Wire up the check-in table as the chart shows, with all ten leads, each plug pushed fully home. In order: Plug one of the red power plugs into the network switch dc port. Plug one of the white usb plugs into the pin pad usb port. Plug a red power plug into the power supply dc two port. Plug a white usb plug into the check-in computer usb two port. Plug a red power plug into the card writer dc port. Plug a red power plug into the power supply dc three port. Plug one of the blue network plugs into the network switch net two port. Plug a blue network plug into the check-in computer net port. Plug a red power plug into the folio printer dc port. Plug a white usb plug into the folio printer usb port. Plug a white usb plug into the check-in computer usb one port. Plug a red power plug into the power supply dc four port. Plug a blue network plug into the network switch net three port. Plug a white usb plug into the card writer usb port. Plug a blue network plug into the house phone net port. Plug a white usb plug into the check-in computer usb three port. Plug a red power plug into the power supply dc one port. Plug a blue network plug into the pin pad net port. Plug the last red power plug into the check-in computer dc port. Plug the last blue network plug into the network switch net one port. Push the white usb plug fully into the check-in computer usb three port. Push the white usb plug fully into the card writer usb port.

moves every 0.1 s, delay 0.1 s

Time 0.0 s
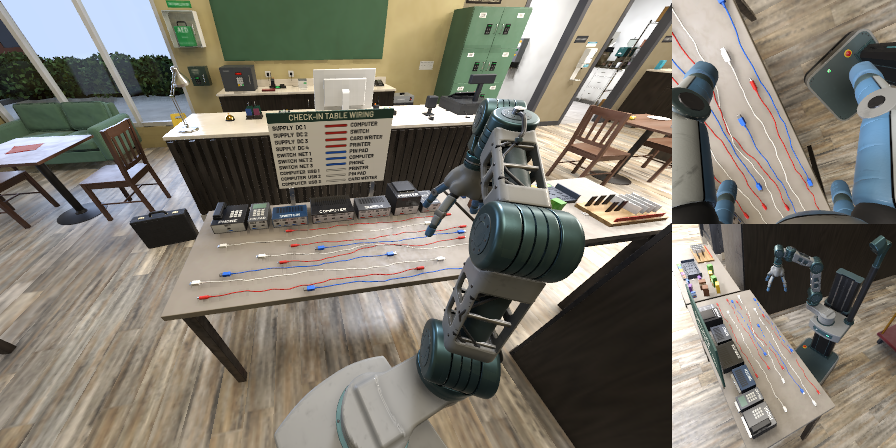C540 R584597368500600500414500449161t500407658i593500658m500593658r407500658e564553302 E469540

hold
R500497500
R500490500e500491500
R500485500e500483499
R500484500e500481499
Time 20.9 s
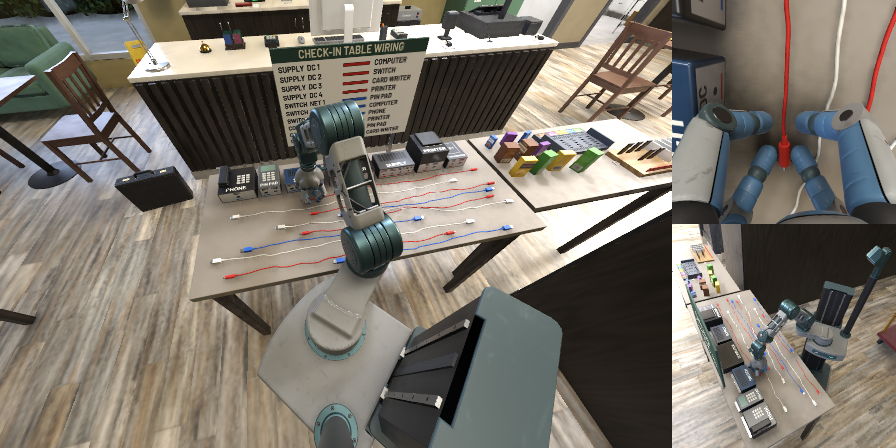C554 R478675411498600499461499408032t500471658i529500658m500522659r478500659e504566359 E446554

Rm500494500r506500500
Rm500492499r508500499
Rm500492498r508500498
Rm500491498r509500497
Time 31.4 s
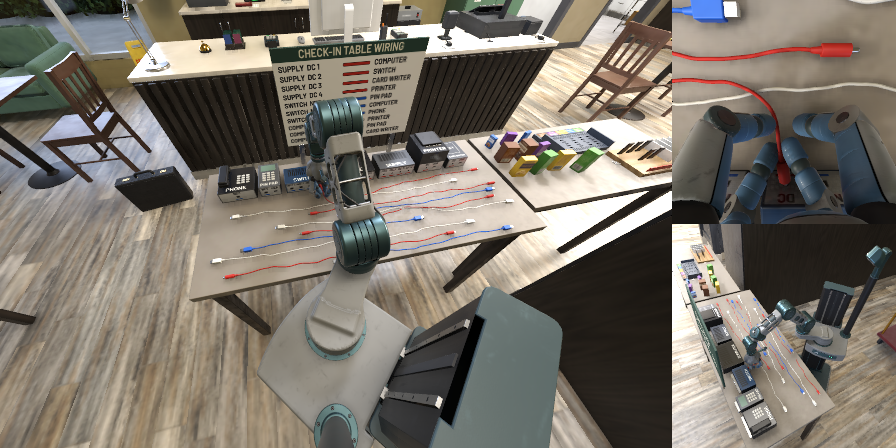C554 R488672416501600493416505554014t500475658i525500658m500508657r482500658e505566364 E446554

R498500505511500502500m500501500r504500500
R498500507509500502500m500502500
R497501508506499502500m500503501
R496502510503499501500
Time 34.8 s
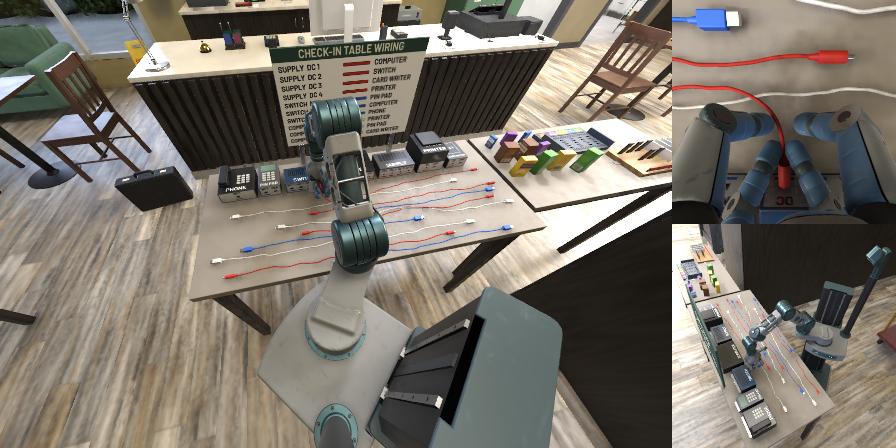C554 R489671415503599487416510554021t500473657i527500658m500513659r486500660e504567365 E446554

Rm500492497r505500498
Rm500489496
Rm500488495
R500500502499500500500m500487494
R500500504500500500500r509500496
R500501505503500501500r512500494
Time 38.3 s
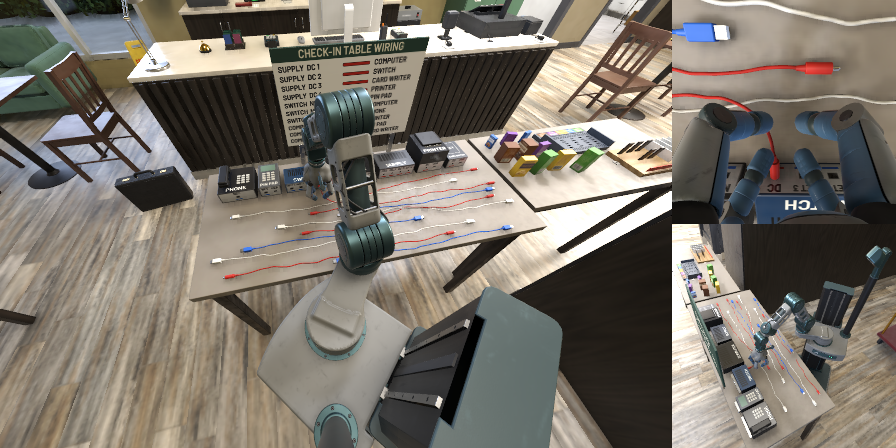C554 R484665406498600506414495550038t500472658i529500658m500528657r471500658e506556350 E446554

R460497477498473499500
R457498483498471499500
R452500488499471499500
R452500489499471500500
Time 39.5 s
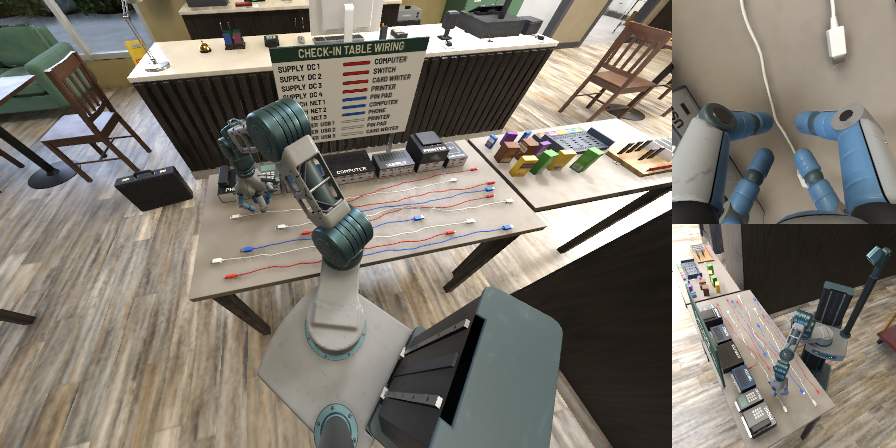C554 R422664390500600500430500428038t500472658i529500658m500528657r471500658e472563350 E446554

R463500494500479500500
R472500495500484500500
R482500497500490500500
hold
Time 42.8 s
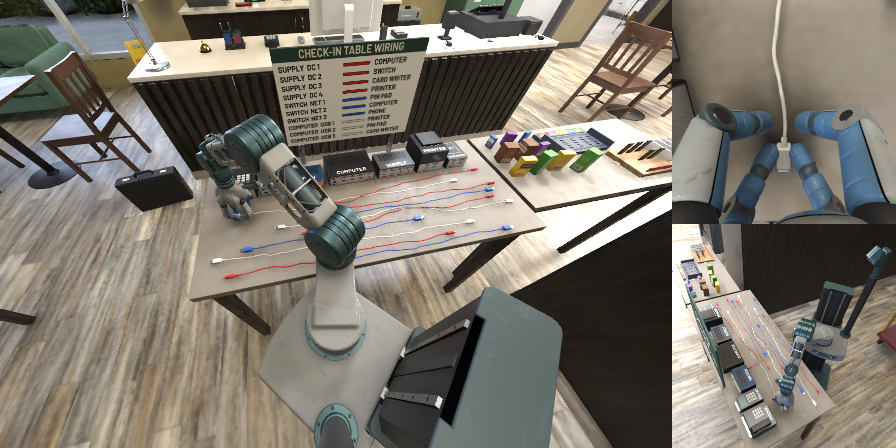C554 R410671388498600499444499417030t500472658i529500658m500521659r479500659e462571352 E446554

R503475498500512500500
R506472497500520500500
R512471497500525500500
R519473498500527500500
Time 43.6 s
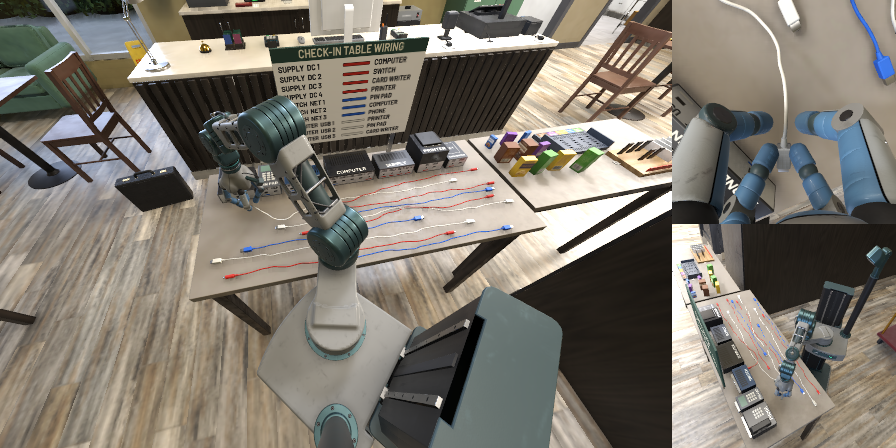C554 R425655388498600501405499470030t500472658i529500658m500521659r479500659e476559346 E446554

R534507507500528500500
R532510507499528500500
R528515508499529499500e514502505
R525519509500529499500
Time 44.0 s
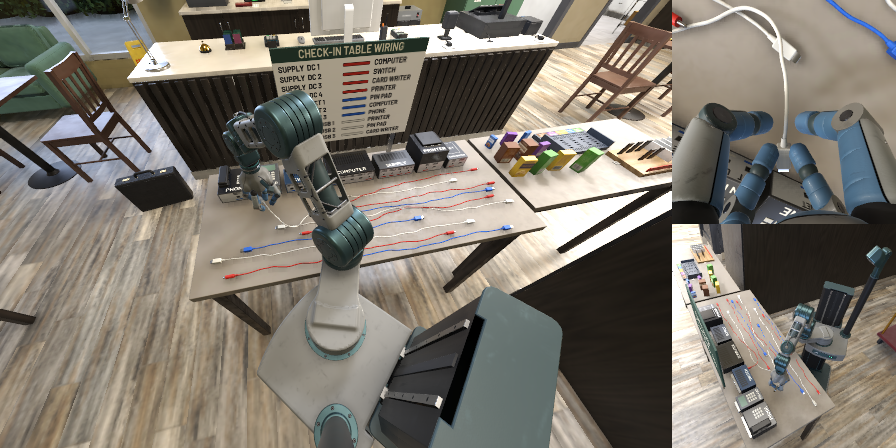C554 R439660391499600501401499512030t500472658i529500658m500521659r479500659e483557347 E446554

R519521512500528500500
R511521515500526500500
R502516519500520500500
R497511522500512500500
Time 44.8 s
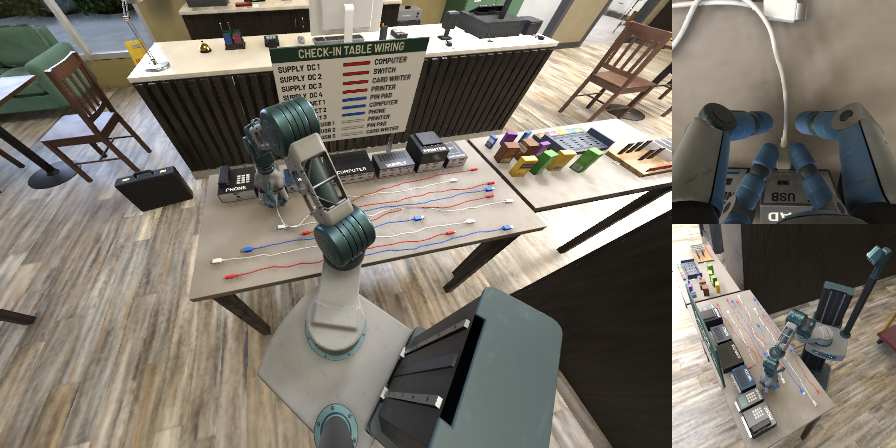C554 R443671403500600501415499552030t500472658i529500658m500521659r479500659e480564356 E446554

hold
R500500500
R500500501
R499500505500501500500
R498500508
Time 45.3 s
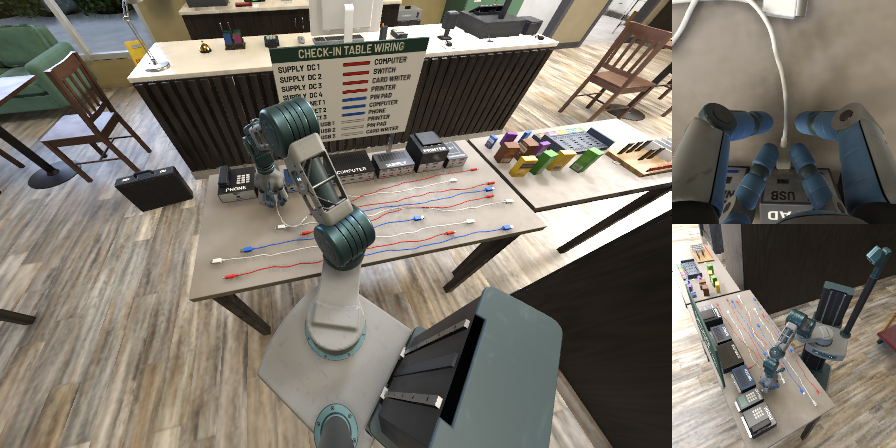C554 R442670404500600502415499552030t500472658i529500658m500521659r479500659e480565357 E446554

R498500508
R499500505
R499500504
R499500504
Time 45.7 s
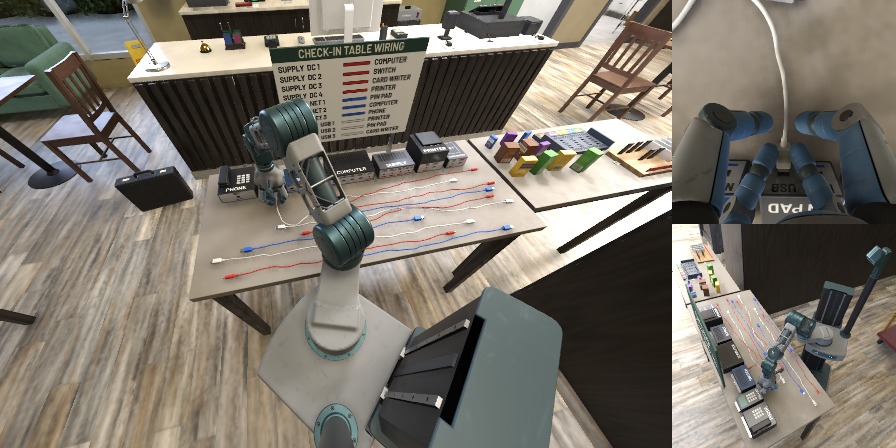C554 R442671407500600501415499553030t500472658i529500658m500521659r479500659e479566358 E446554

R499500504502500501500
R499500503503500501500
R499500502505500501500
R499501502506500501500
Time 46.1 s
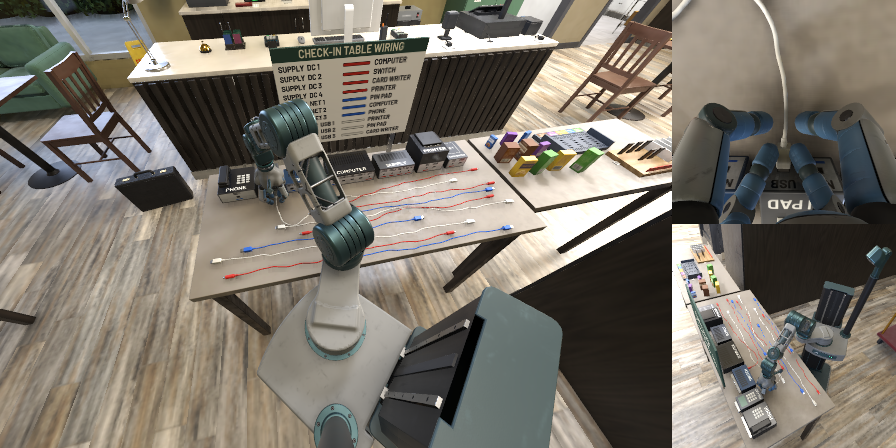C554 R441671408499600504415497552030t500472658i529500658m500521659r479500659e479565357 E446554

R500500502
R500499502502501501500
hold
hold
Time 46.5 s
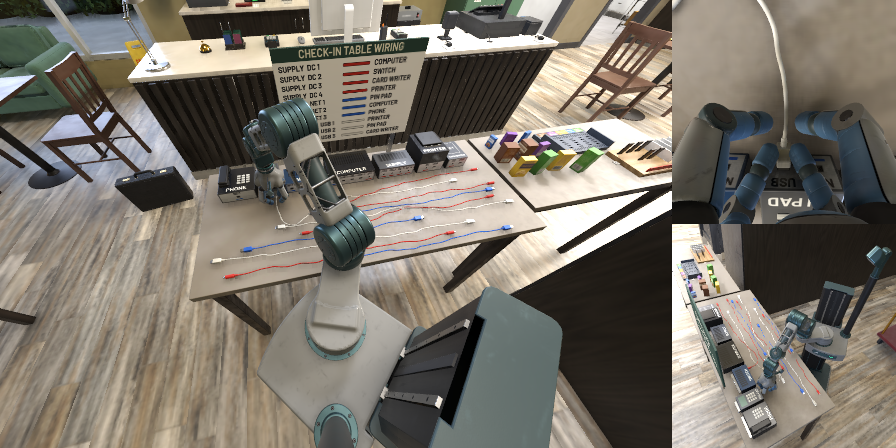C554 R441671408498600509415494553030t500472658i529500658m500521659r479500659e479564356 E446554

hold
R499500503t500503500i497500500m500496499r504500499
R499500503500500500500t500513500i487500500
R499500503m500496498r504500498
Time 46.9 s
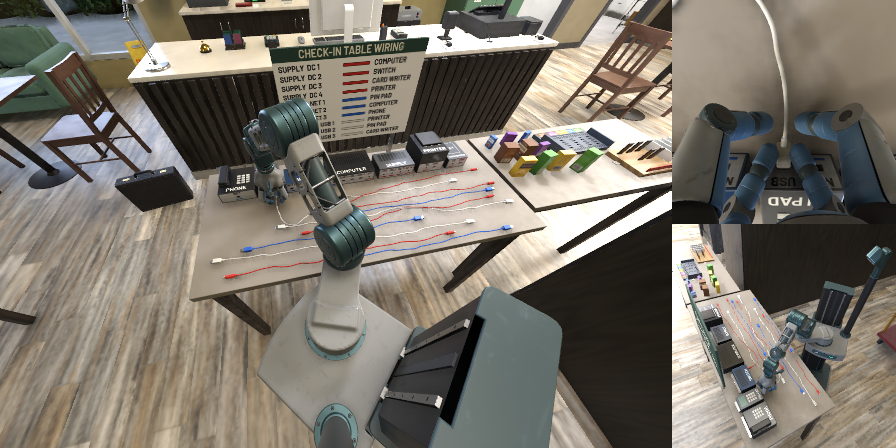C554 R441671408498600508415494553024t500479658i522500658m500521660r479500660e479565357 E446554

R499500504t500503499i497500499m500491497r508500497
Rt500503495i492500493m500480490r519500490
R499500505t500509492i483500487m500470483r529500483
Rt500515490i476500483m500463476r536500477
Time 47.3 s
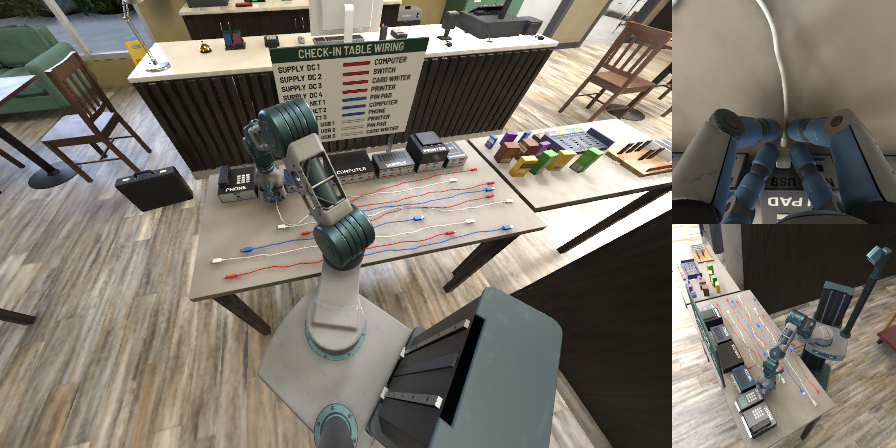C554 R441671409498600508415494553014t500487652i509500650m500520659r480500659e479565357 E446554

R499499505t500512492i481500487m500462474r538500475
Rt500506496i489500493m500465477r535500478
R499500505t500499500i498500499m500473484r527500485
R499500506502500501500t500494503i507500504m500481491r518500491
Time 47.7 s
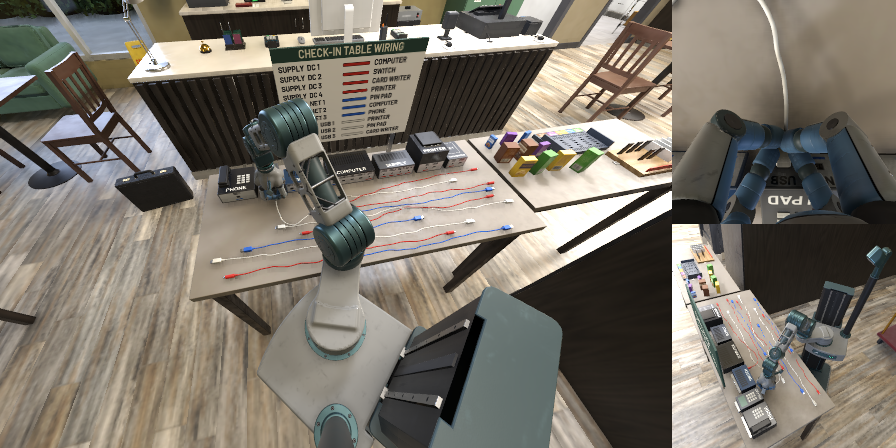C554 R441671409498600508415494553014t500487651i507500649m500520659r480500658e479565357 E446554

R499500507503500501500t500489505i515500507m500491496r509500496
R498500508504500501500i514500506r508500496
R498500508504500501500t500502499i498500499m500479489r521500490
Rt500514492i480500488m500466479r533500480
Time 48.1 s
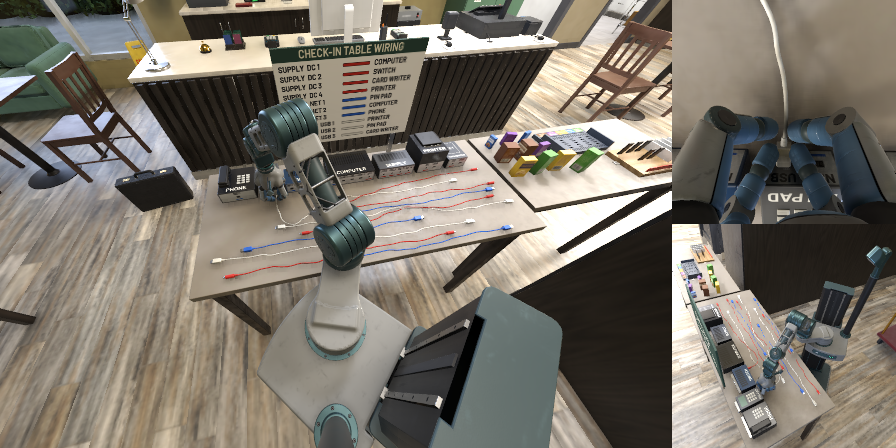C554 R441671410497599512415492552020t500481654i516500653m500520659r480500658e479565357 E446554

Rt500519490i473500483m500461474r539500474
R499500503502500501500t500512493i481500487
R500500498503500501500t500506497i491500494m500465477r535500478
R501500498t500500501i499500500m500472485r527500485
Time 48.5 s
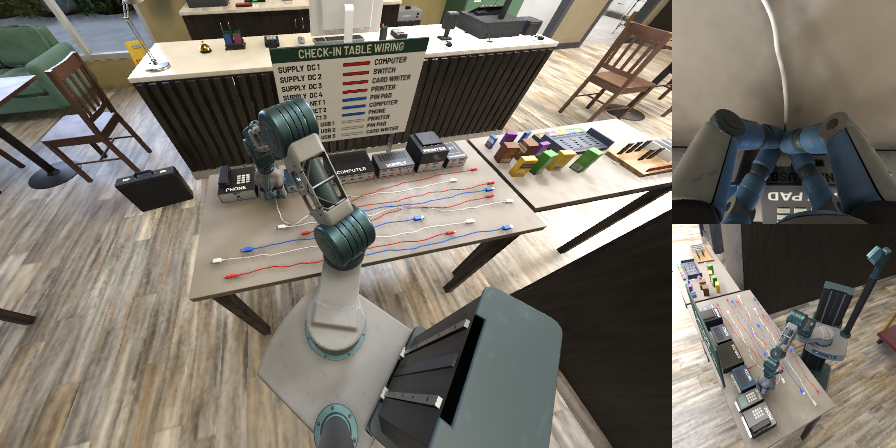C554 R441671409497599514415489552013t500488651i506500648m500520659r480500658e480564355 E446554

Rt500494503i508500504m500481491r519500491
Rt500489505i516500507m500490496r509500496
Rt500494503i509500504m500484493r515500494
Rt500507497i492500495m500471484r528500484
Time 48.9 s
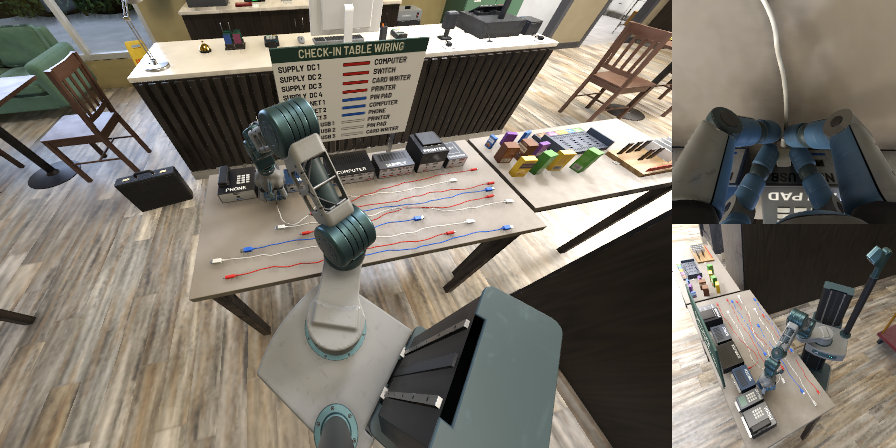C554 R441671409497599515415489552022t500480655i518500654m500521659r479500659e480564355 E446554

Rt500518490i475500484m500460473r540500474
Rm500460473r540500473
Rt500507496i489500493m500463476r536500477
Rt500501500i499500500m500471484r528500484
Rt500494503i507500504m500480490r519500490
Rt500489505i515500507m500489495r510500496
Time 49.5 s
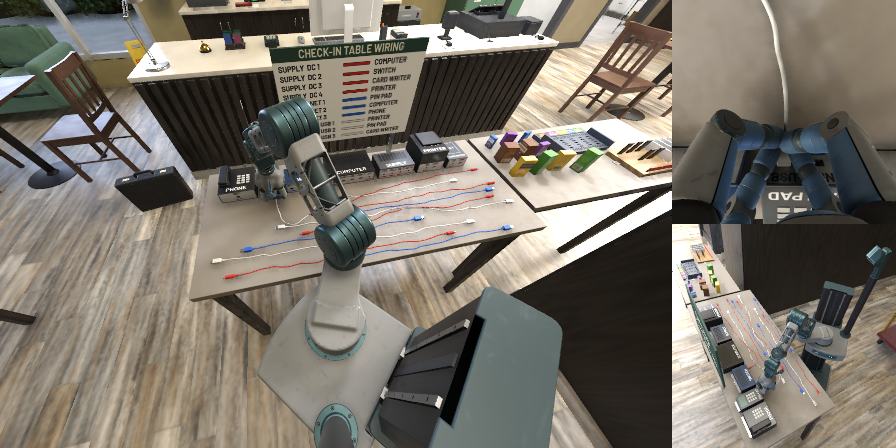C554 R441671409497599515415489552014t500488652i508500649m500520659r480500659e480564355 E446554

Rt500490504m500490495r509500496
Rt500502499i498500499m500477488r522500489
Rt500514493i480500489m500465479r534500479
Rt500519489i473500483m500459473r540500473
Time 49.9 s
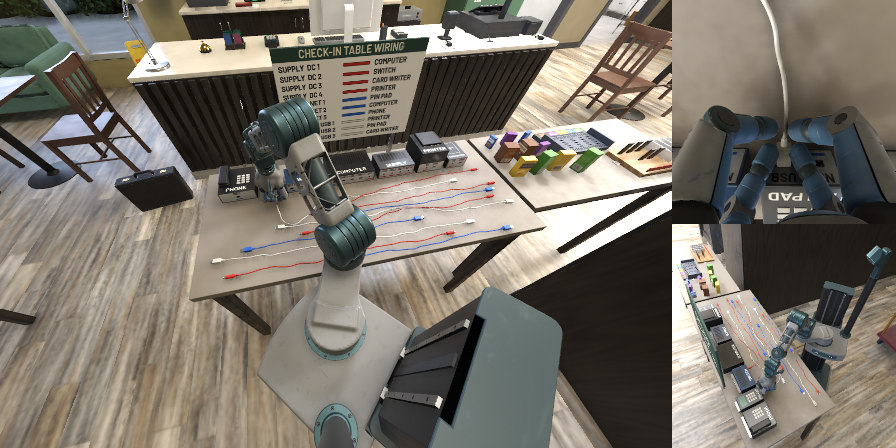C554 R441671409497599515415489552017t500485653i512500651m500520659r480500659e480564355 E446554

Rt500513493i481500488m500460473
Rt500506497i491500494m500463476r536500477
Rt500500501i499500500m500471484r528500484
Rt500495503i507500504m500480490r520500490
Rt500489505i515500507m500489496r510500496
Rt500490504i515500506m500490496r509500496
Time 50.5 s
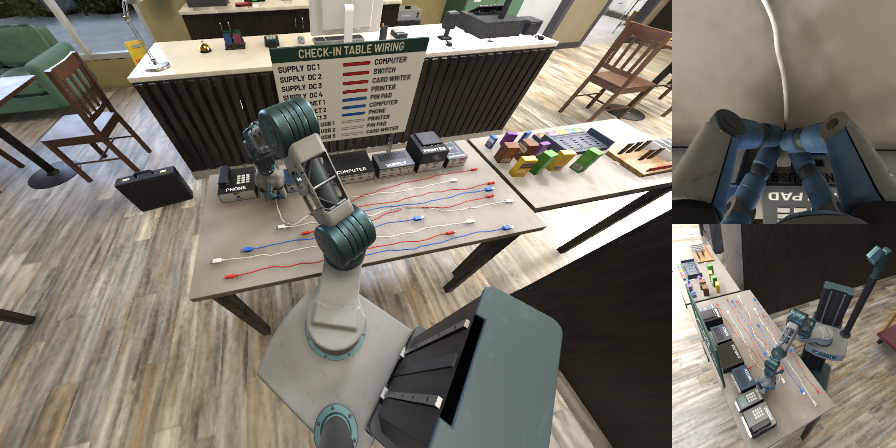C554 R441671409497599515415489552019t500483654i512500651m500521660r480500659e480564355 E446554

Ri510500505
R500500500t500497501i506500502m500493496r507500496
R500500499501501500500t500496501i506500502m500500497r499500498
R500500499503500501500t500495501i507500502m500506498r494500498
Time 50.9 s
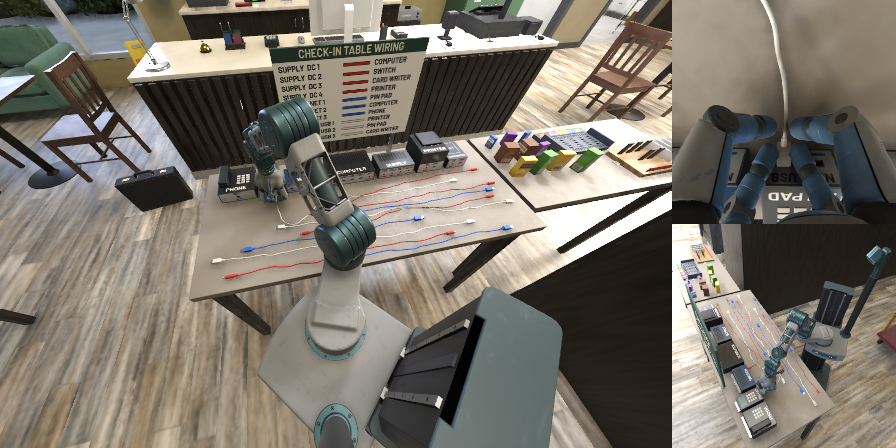C554 R441671409497599515415489552028t500476657i523500656m500522659r478500659e480564354 E446554

R500500498503500501500m500506498r493500498
R501498497503500501500m500506499r494500499
R501497496m500503499
R501491493501500500500m500501500r499500500
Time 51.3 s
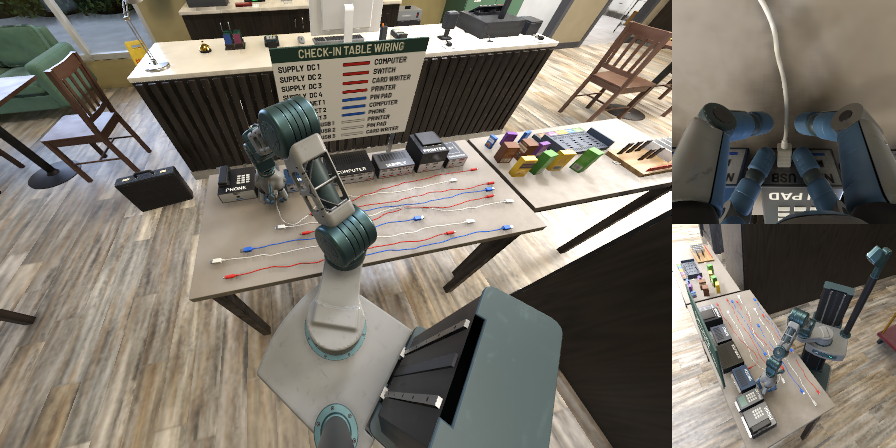C554 R441671408495598519415486551038t500472658i528500658m500528657r472500657e481562352 E446554

R502485490500500500500
R505486479498500499500r501500500
R508489467496500499500
R512489454496499499500
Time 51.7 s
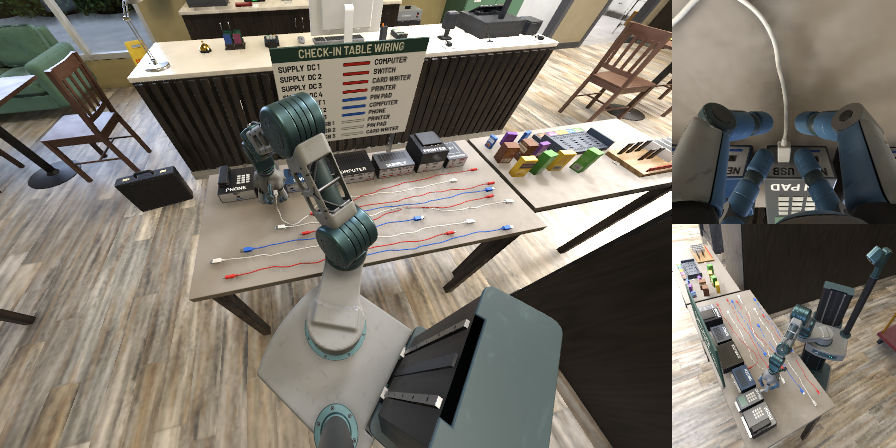C554 R443665399496598517415488552038t500472658i528500658m500528657r472500657e485557346 E446554

R514487446495499499500
R516484442494499498500
R517481442494499498500
R517479441494500498500
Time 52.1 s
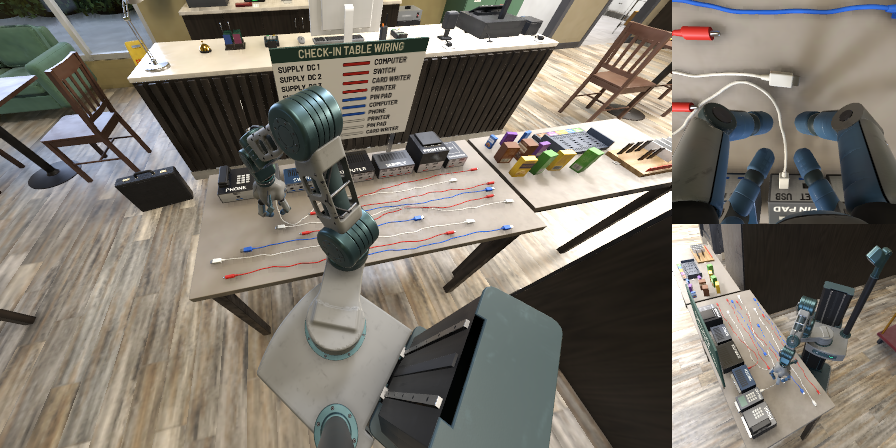C554 R449660379497599511414492551038t500472658i528500658m500528657r472500657e496549332 E446554

R517479441494500498500
R515481446494499498500
R514483453494499498500
R512486461495500499500
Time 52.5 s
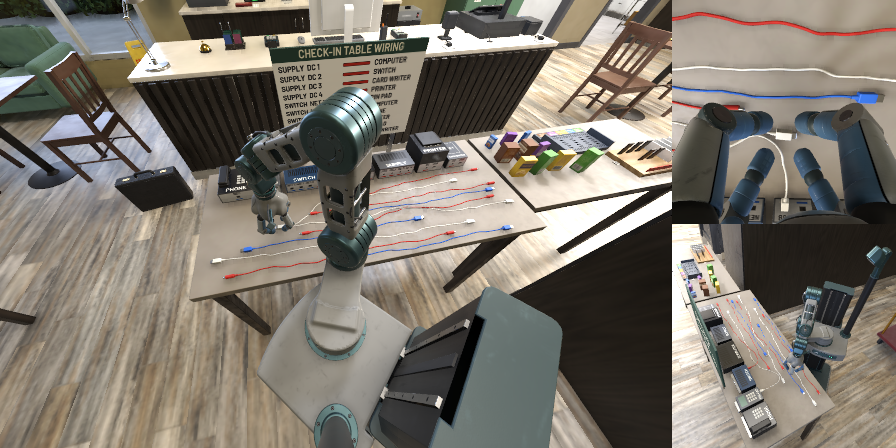C554 R456650353499600504414497551038t500472658i528500658m500528657r472500657e511547321 E446554

R508489469496500499500
R504494482
R501498494498499499500
hold
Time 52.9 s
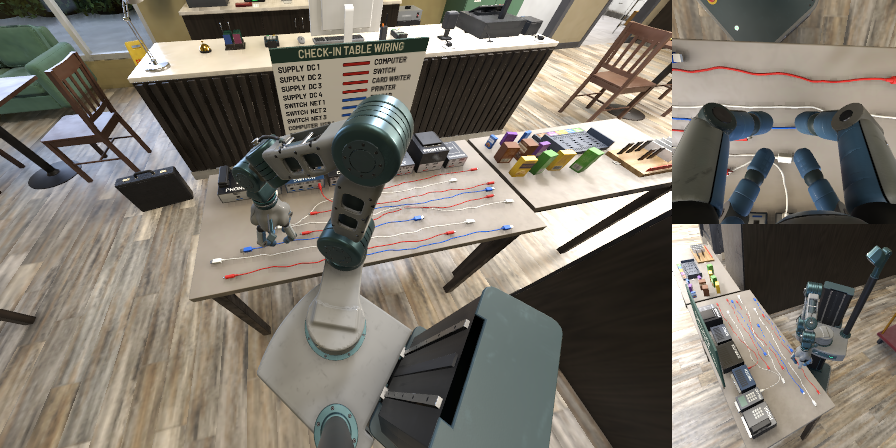C554 R459647344500600501414499551038t500472658i528500658m500528657r472500657e517547318 E446554

hold
hold
B495500508
B485500522
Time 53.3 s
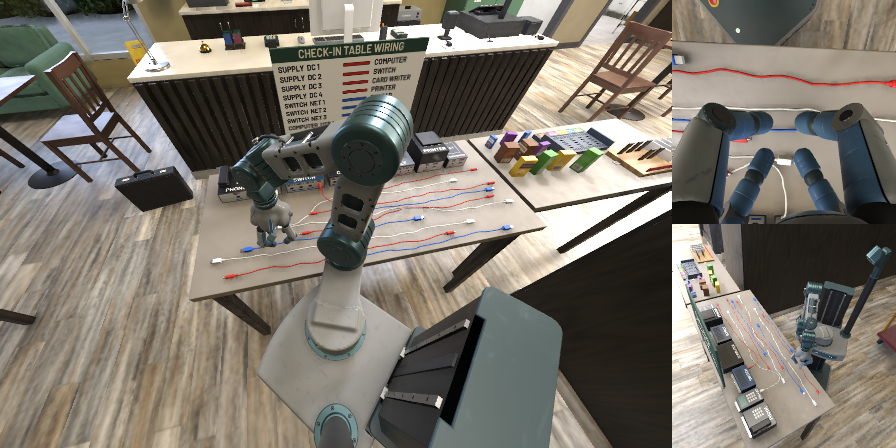C554 R459647344500600500414500550038t500472658i528500658m500528657r472500657e517547318 E446554

B473499541
R501499498 B464498558
B458497568
B455496572
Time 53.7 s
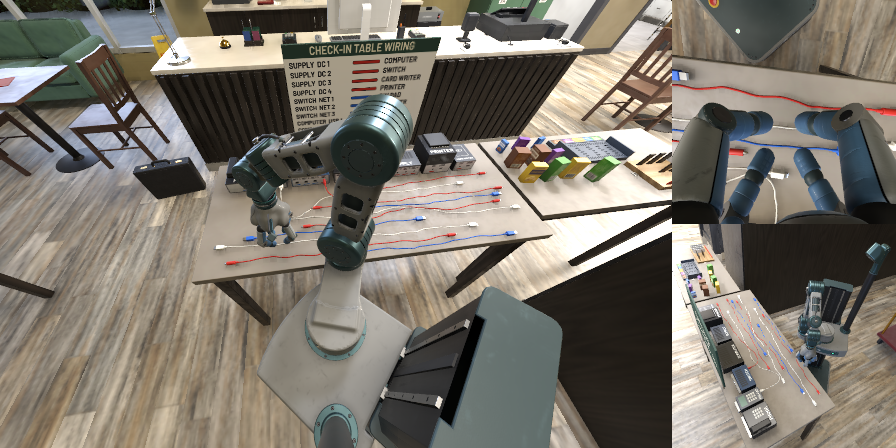C554 R459647344500600500414500550038t500472658i528500658m500528657r472500657e517547317 E446554

B454496571
B457497564
B464497553
B473498541
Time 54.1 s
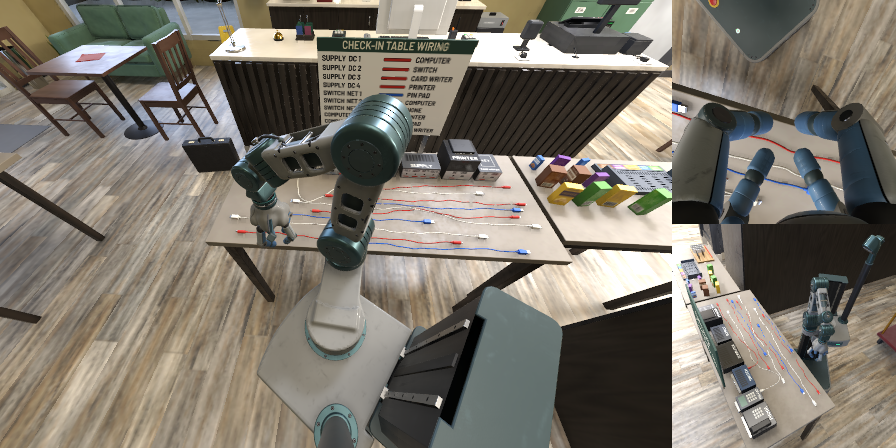C554 R459647344500600500414500550038t500472658i528500658m500528657r472500657e516547318 E446554

B483498523
B492499505
R500500501 B493499489
R500500501 B485499475
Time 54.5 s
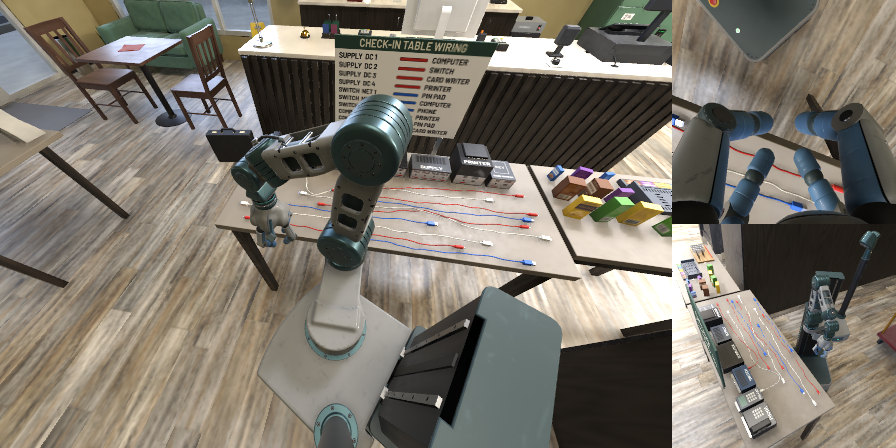C554 R459647344500600500414500550038t500472658i528500658m500528657r472500657e517547318 E446554

R502499500 B475500462
B467500450
R501500500500501500500 B460501440
B454502432
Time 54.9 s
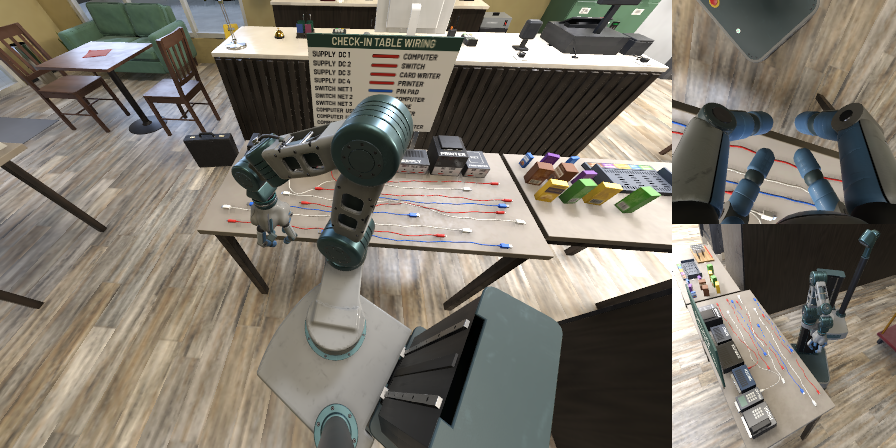C554 R459647344500600500414500550038t500472658i528500658m500528657r472500657e520547316 E446554

B450503426
R501499500 B447503424
B446503423
R500500500 B448503424
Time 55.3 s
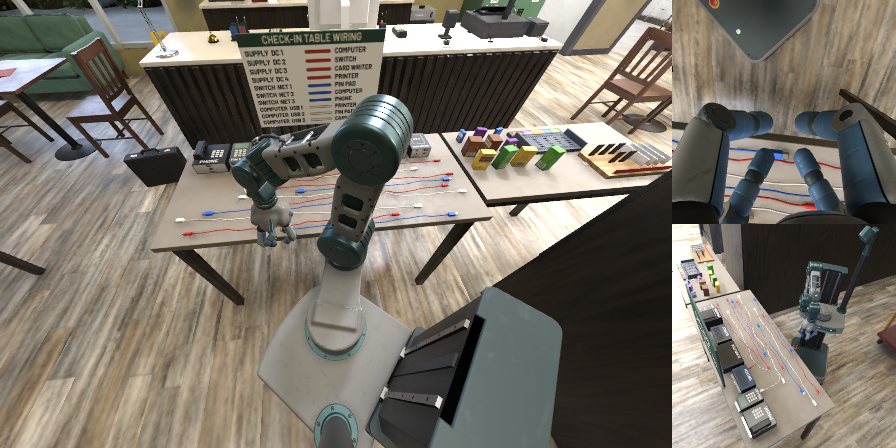C554 R459647344500600500414500551038t500472658i528500658m500528657r472500657e520547316 E446554

B451503427
B454503433
B460503442
B468502454
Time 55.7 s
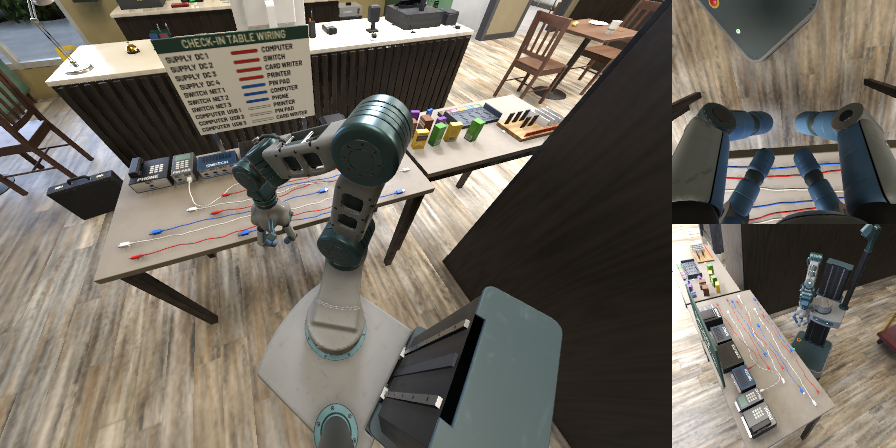C554 R459647344500600500414500551038t500472658i528500658m500528657r472500657e519547317 E446554

R498500500 B476501468
B485501481
B495501491
R498501500 B503501494
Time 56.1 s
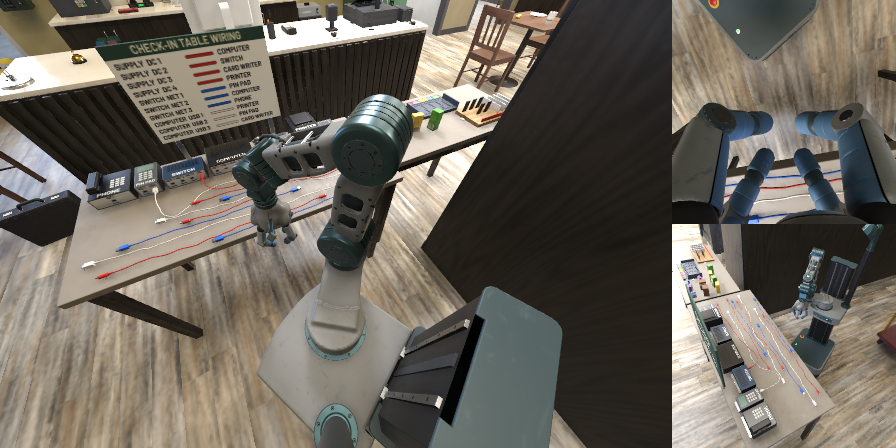C554 R459647344500600500414500551038t500472658i528500658m500528657r472500657e516547319 E446554

B510501487
B516500474
R501500501 B522500463
B528500454
